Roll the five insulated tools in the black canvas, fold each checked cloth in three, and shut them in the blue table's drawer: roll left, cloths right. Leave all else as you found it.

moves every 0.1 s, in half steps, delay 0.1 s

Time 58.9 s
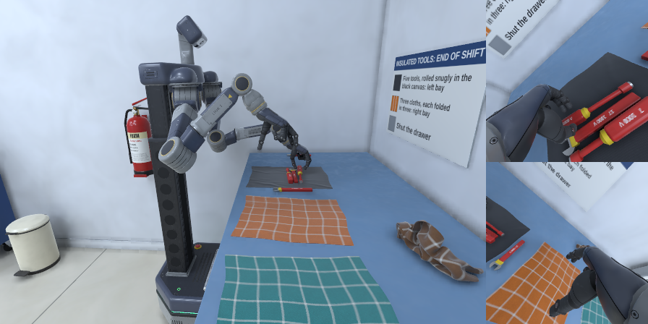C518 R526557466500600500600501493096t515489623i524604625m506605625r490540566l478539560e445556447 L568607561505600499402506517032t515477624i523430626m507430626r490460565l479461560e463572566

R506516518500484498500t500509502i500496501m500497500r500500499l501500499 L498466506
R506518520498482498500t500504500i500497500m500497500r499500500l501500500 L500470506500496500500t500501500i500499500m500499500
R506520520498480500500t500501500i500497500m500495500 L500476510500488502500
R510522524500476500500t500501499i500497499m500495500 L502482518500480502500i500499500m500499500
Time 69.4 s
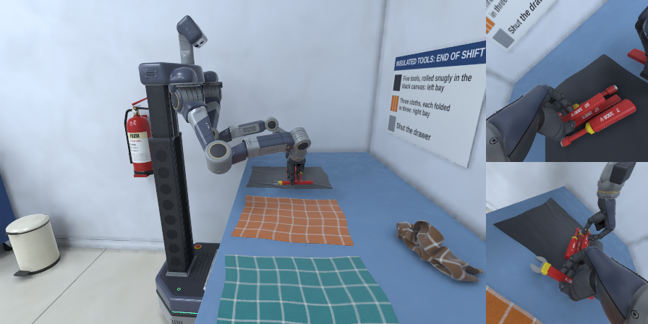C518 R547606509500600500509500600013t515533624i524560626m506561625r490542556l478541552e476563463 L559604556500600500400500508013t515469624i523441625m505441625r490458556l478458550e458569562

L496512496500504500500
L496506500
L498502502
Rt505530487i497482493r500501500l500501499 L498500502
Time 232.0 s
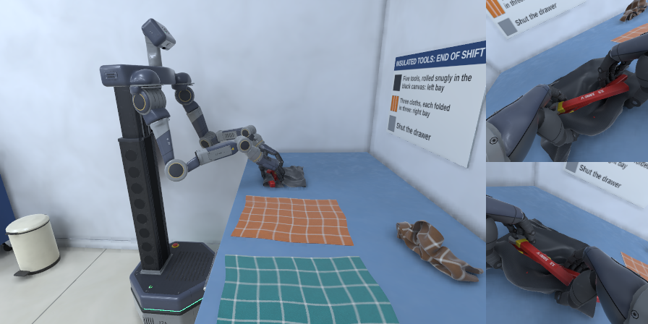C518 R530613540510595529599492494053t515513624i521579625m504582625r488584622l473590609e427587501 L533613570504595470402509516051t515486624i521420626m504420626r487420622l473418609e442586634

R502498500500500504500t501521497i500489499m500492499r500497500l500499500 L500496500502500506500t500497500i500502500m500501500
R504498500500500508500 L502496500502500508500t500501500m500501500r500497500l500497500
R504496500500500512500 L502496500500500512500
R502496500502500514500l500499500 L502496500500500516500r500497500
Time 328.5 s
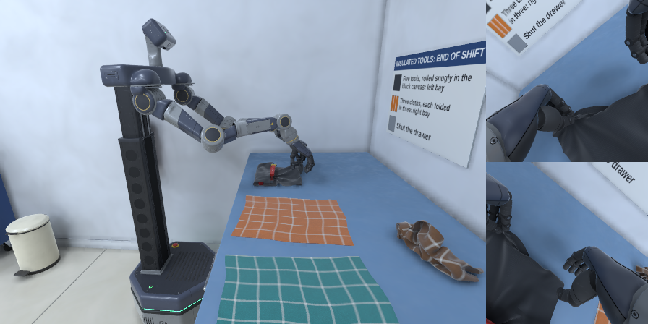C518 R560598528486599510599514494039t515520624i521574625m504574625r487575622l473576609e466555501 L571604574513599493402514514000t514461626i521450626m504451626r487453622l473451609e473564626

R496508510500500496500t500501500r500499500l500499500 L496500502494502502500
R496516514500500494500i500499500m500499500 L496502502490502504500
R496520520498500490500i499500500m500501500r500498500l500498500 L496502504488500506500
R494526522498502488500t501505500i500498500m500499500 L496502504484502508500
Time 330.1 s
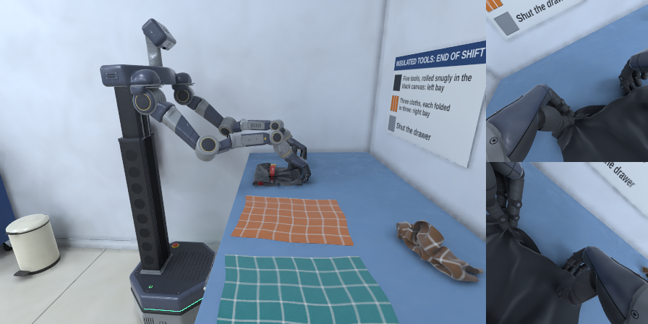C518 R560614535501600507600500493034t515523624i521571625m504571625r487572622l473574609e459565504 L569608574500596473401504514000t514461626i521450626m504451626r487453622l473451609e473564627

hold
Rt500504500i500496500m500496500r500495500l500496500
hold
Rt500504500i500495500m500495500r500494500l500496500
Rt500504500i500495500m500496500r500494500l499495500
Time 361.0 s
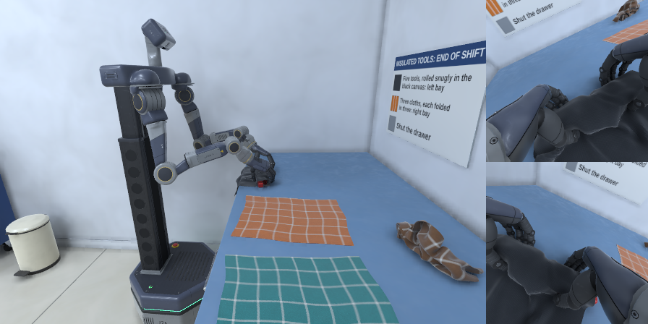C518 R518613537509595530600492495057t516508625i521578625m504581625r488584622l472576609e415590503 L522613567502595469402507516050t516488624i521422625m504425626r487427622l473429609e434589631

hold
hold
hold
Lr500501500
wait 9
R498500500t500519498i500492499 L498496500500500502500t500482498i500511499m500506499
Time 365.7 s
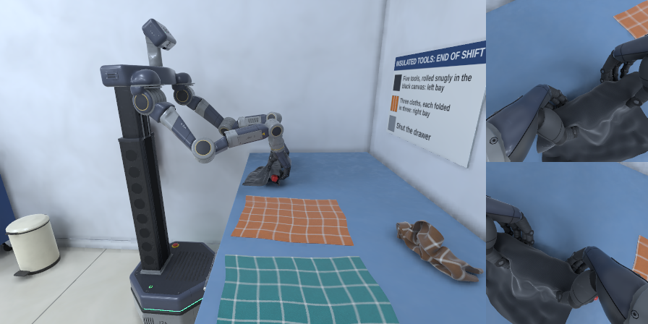C518 R533605535458583535588547496043t513515624i521574626m504571625r488575621l473571609e457565497 L537605565451583475413453514040t518482624i520424626m504429625r487434622l473432609e473565624

hold
L498496500
R500494502r500498500 L500494500
R504492500e510486498 L502490500
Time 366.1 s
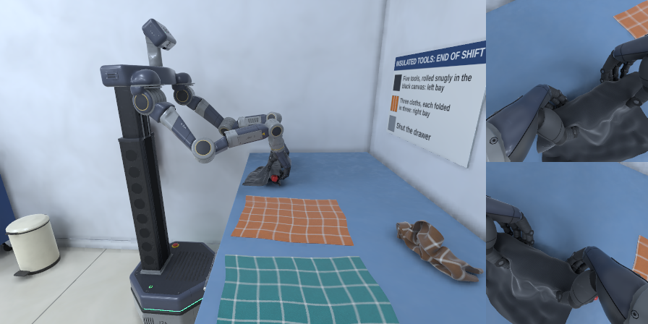C518 R533605535458583535588547496043t513515624i521574626m504571625r488574621l473571609e457565497 L537605565451583475413453514040t518482624i520424626m504429625r487435621l473433609e473565624

R506488500500500502500e514482498 L506486500
R508484500e518480502 L508482498498500502500
R510480500500500502500t503521497r499498500 L510478498
R512476500 L512476498500500502500
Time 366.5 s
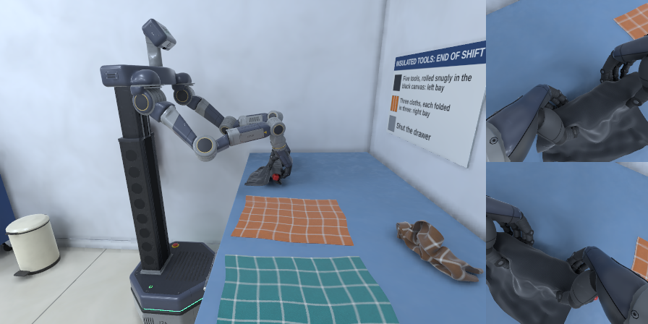C518 R535603535457583535588548496043t513515624i521574626m504570625r488573622l473571609e459563496 L538603565450583474413452514040t518482624i520424626m504429625r487435621l473433609e475563623

R512474500500500502500 L512474498
R510474500i500486497m500497499r500498500 L510472498500502502500
R510474500500500502500 L508472498
R508474500r500497499 L508474500
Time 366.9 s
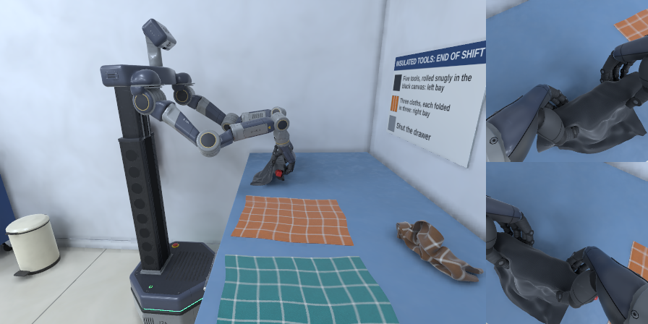C518 R538598535456582536587549496042t513515624i521574626m504570625r487572622l473571609e463558497 L541598565449582475414451514040t517482624i520424626m504429625r487435621l473433609e478558621

R506472500500500502500 L506474500
R504472500 L504472500498500500500e514476498
R504472500r500498500 L504472500
R504474500 L504472500
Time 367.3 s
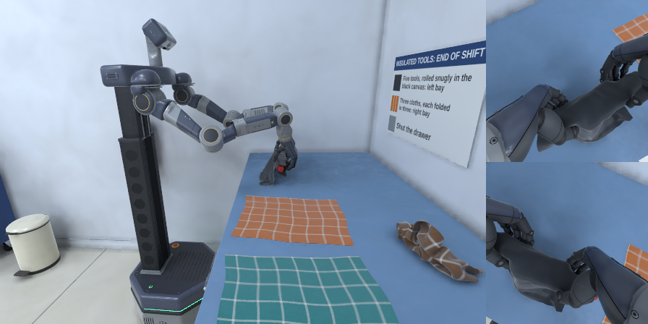C518 R540592534454582536586550496042t513515625i521574626m504570624r487572621l473571609e466554498 L543592565448582475414450514040t517482624i520424626m504429625r487435621l473433609e480554621

R504472500 L502470500500500500500
R502472500 L502470500
R500474500 L502472500
R500478500 L500478500
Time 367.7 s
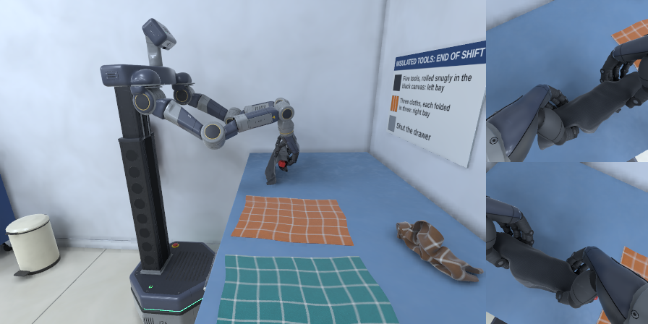C518 R541587534455582536586550496042t513515625i521574626m504570624r487571622l473571609e467551498 L545587565448582475414450514040t517482624i520424626m504429625r487435621l473433609e482550620

R500482502r500497499 L498482500
R498488502 L498486500
hold
R496496500i499487498r500498500 L496496500
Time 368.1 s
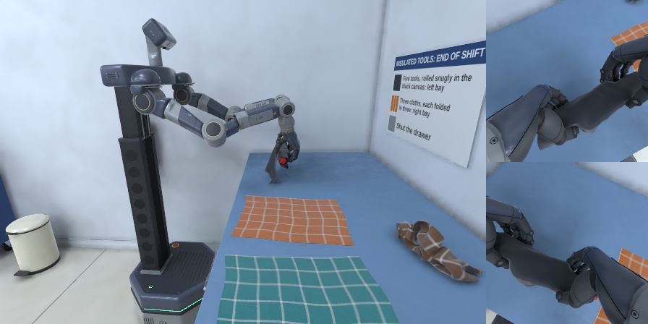C518 R542584534455582536586550496042t513515625i521574626m504570624r487571622l473571609e468549498 L546583565448582475414450514040t517482624i520424626m504429625r487435621l473433609e483548620

hold
hold
Rr500497499
hold
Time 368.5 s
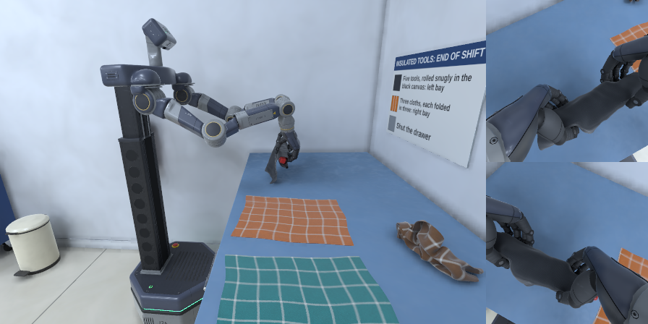C518 R542583534455582536586550496042t513515625i521574626m504570624r487571622l473571609e468549498 L545583564448582475414450514040t517482624i520424626m504429625r487435621l473433609e483548620

hold
hold
Rr500498500
hold
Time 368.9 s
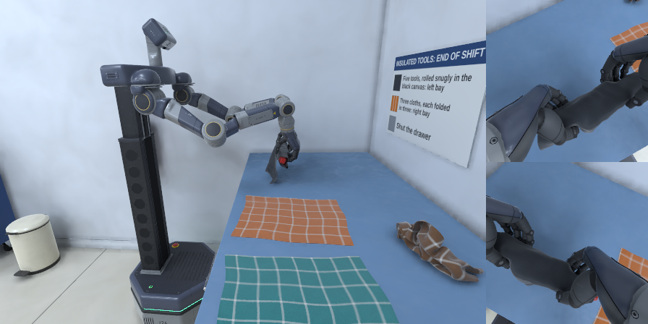C518 R542583534455582536586550496042t513515625i521574626m504570624r487571622l473571609e468549498 L545583564448582475414450514040t517482624i520424626m504429625r487435621l473433609e483548620

hold
Rr500497499
hold
hold
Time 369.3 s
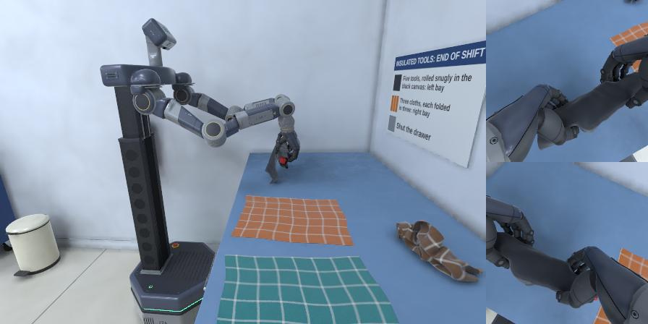C518 R542583534454582536586550496042t513515625i521574626m504570624r487571622l473571609e468549498 L545583564448582475414450514040t517482624i520424626m504429625r487435621l473433609e483548620

hold
hold
Rr500498500
hold
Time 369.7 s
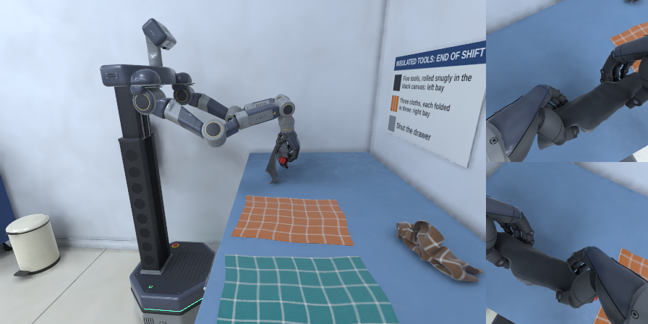C518 R542583534455582536586550496042t513515625i521574626m504570624r487571622l473571609e468549498 L545583564448582475414450514040t517482624i520424626m504429625r487435621l473433609e483548620

hold
Rr500497499
hold
hold
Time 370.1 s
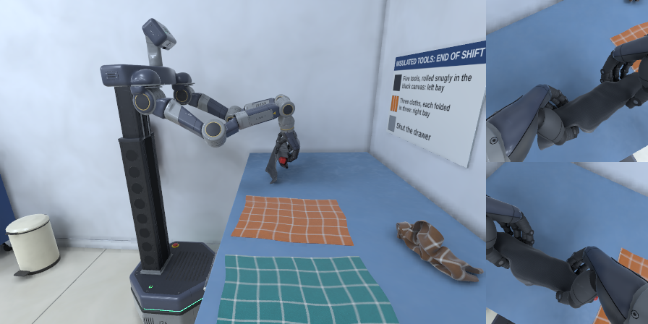C518 R542583534454582536586550496042t513515625i521574626m504570624r487571622l473571609e468549498 L545583564448582475414450514040t517482624i520424626m504429625r487435621l473433609e483548620

hold
hold
hold
hold
hold
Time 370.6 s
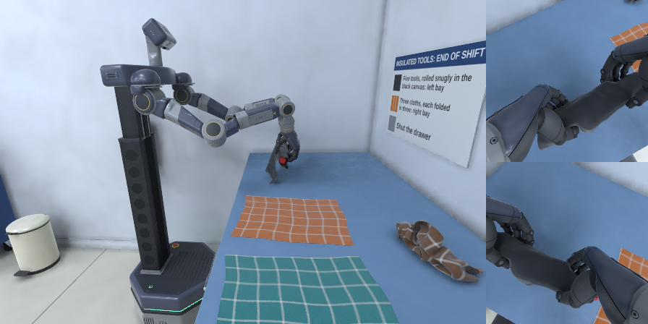C518 R542583534455582536586550496042t513515625i521574626m504570624r487571622l473571609e468549498 L545583564448582475414450514040t517482624i520424626m504429625r487435621l473433609e483548620

hold
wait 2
Rr500498500
hold
hold
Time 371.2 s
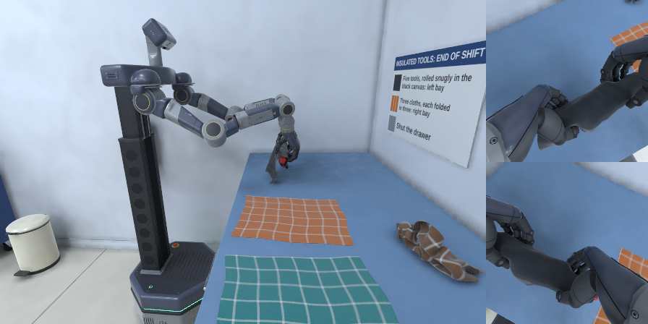C518 R542583534455582536586550496042t513515625i521574626m504570624r487571622l473571609e468549498 L545583564448582475414450514040t517482624i520424626m504429625r487435621l473433609e483548620

Rr500497499
Rt503521496
hold
hold
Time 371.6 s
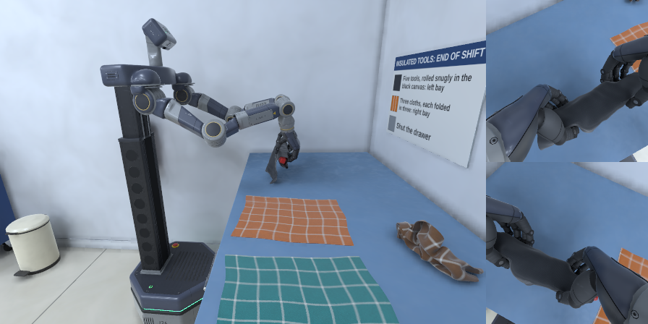C518 R542583534455582536586550496042t513515624i521574626m504570624r487571622l473571609e468549498 L545583564448582475414450514040t517482624i520424626m504429625r487435621l473433609e483548620

hold
hold
hold
Rr501498500
hold
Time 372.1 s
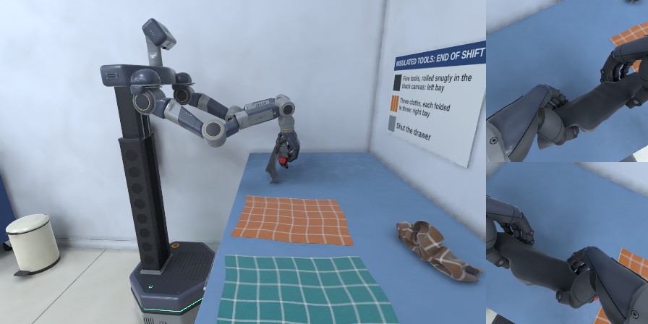C518 R542583534455582536586550496042t513515624i521574626m504570624r487571622l473571609e468549498 L545583564448582475415450514040t517482624i520424626m504429625r487435621l473433609e483548620

hold
Rr500497499
hold
hold
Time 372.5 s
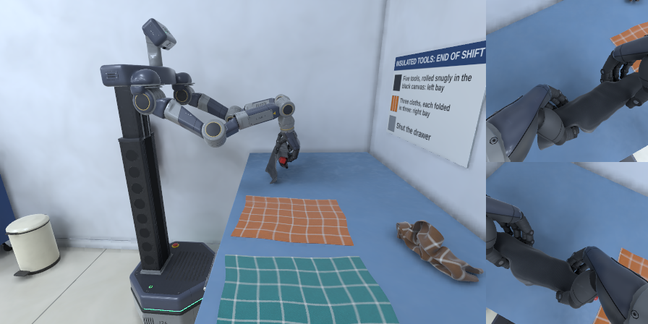C518 R542583534455582536586550496042t513515624i521574626m504570624r488571622l473571609e468549498 L545583564448582475414450514040t518482624i520424626m504429625r487435621l473433609e483548620

hold
Rr500498500
hold
hold
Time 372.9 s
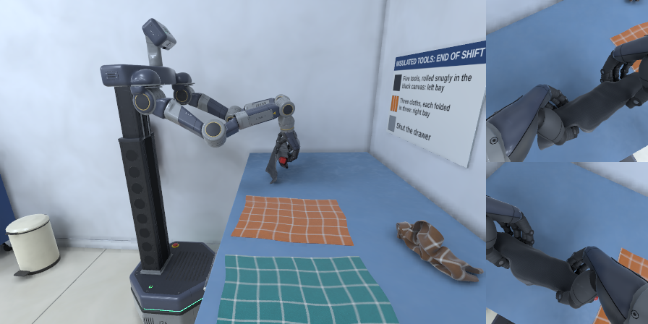C518 R542583534455582536586550496042t513515624i521574626m504570624r488571622l473571609e468549498 L545583564448582475415450514040t518482624i520424626m504429625r487435621l473433609e483548620

Rr500497499
hold
hold
R494496502500500502500 L492494502500500502500
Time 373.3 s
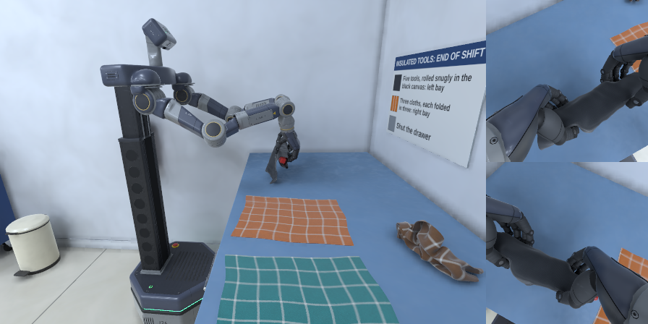C518 R542583534455582536586550496042t513515624i521574626m504570624r488571622l473571609e468549498 L545583564448582475415450514040t518481624i520424626m504429625r487435621l473433609e483548620

R488494502500500504500 L488492502500500504500
R484494502500500506500r500498500 L484492502500500506500
R480496502502500508500 L480496502500502508500
R478502502502500510500 L478504502500502510500
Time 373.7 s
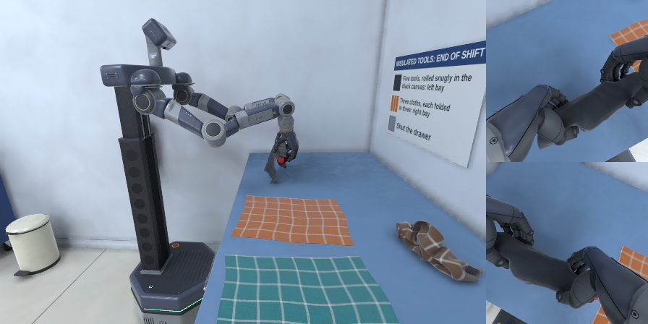C518 R540583535452580536585553496042t513515624i521574626m504570624r488571622l473571609e468549498 L543583565445580475416447514040t518481624i520424626m504429625r487435621l473433609e483548620

R476512502500502512500r500497499 L476512502500500510500
R476520502500500512500 L476518502500500510500
R478522504500500512500 L478522502500500512500
R478522504500500512500 L478522502500500512500
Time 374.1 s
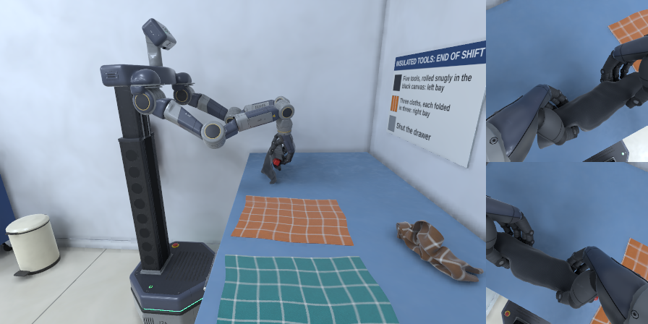C518 R535586535445575537580560497042t513515624i521574626m504570624r488571622l473571609e468551498 L538586565439575476421440513040t518481624i520424626m504429625r487435621l473433609e482550620

R478522502502500510500 L476520502500500510500
R478520502502500510500 L476518502500500510500
R478520502500500510500 L478518502500502510500
R476520502500500510500r500498500 L478520502500502510500
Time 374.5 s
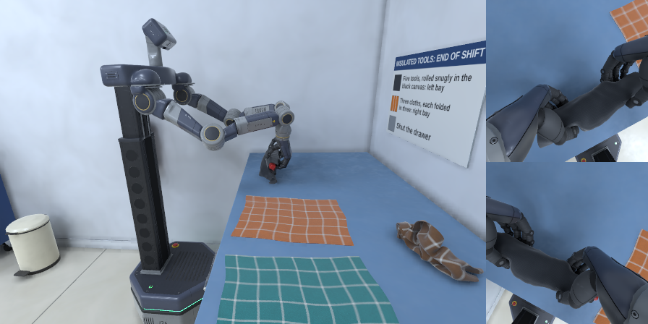C518 R531591536439570538575566497042t513515624i521574626m504570624r488571622l473571609e467553499 L534591566432570476427433513040t518481624i520424626m504429625r487435621l473433609e481552619

R476520502500500510500 L476520502500500510500
R478520502500500510500 L476518502500500510500
R478520504500500512500r500497499 L478518504500500510500
R478520502502500512500t503519497i500488498m500497500r500497499l500499500 L478518504500500510500t499487497i500514498m500505499l500502500
